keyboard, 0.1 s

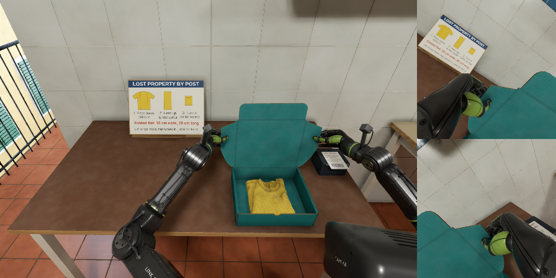R 421 537 729, -80 34 50, 53 0 85, 0, tips 15 44 122, 20 56 125, 4 57 125, -13 58 123, -27 54 109. L 64 537 734, 81 34 47, 50 0 -86, 0, tips 15 -44 122, 22 -56 125, 4 -57 124, -12 -58 122, -27 -54 109. Base. Camera 1572, 0 60 80, 100 1 0

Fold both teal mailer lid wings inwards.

R> e1 L> q1
